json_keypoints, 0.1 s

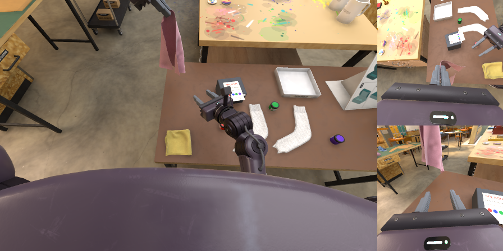R 497 -33 168, 79 49 -37, 53 -85 1, 48. L 655 100 388, 21 -58 -79, -96 5 -29, 2. Base. Camera 118 4 657, 45 2 -89, 5 -100 0
{"right": {"points": [402.8, -91.1, 213.0, 479.4, -3.5, 168.0, 515.5, -61.6, 168.5]}, "left": {"points": [629.9, 169.3, 482.7, 644.3, 100.6, 384.7, 665.5, 99.6, 391.1]}, "base": [0.0, 0.0, 0.000]}

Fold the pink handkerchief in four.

{"right": {"points": [402.7, -91.1, 213.1, 479.3, -3.5, 168.1, 515.5, -61.6, 168.5]}, "left": {"points": [629.9, 169.3, 482.8, 645.3, 100.6, 385.1, 664.5, 99.6, 390.9]}}
